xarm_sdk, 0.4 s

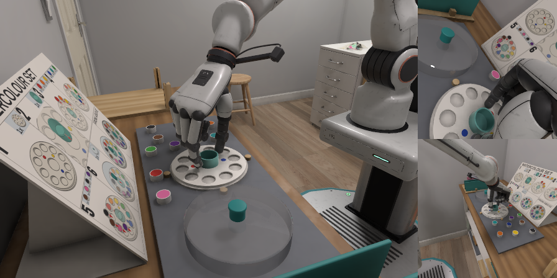R 648 -27 51, 0 0 -100, 94 35 0, 31, tips 21 30 176, 21 103 178, 9 61 105, -14 58 93, -31 56 83. Camera 895 443 367, -42 -78 -47, -87 49 -4
arm.set_servo_cartesian([647.5, -26.7, 51.1, -179.8, -0.1, 110.7])
arm.set_gripper_position(195)
arm.move_thumb(21.1, 29.9, 176.3)
arm.move_index(21.2, 103.4, 178.2)
arm.move_middle(9.1, 61.4, 104.7)
arm.move_ring(-13.8, 57.6, 92.8)
arm.move_little(-30.8, 56.2, 83.3)

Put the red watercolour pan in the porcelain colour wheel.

arm.set_servo_cartesian([680.6, -33.6, 93.6, -179.9, -0.1, 117.5])
arm.set_gripper_position(196)
arm.move_thumb(21.3, 30.4, 176.3)
arm.move_index(21.1, 103.0, 178.1)
arm.move_middle(9.1, 61.4, 104.8)
arm.move_ring(-13.8, 57.6, 93.4)
arm.move_little(-29.7, 55.2, 84.4)
